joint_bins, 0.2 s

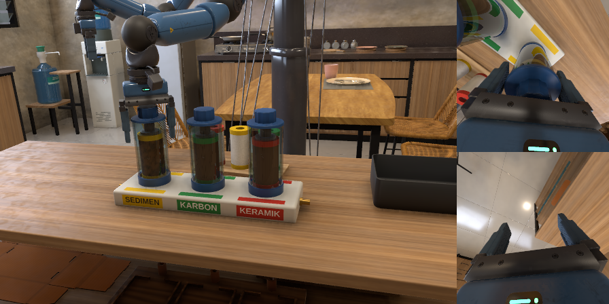R joints -7 35 79 0 -114 7, 620 -150 294, 0 0 -100, 0 100 0, 94. L joints 33 40 46 0 -86 -130, 565 526 158, 0 0 -100, 99 -12 0, 90. Torso joints 830. Base. Camera 732 1419 409, -35 -88 -32, -92 39 -4

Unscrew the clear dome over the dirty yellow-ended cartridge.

128 128 128 128 128 128 255 128 128 128 128 128 128 135 128 128 128 128
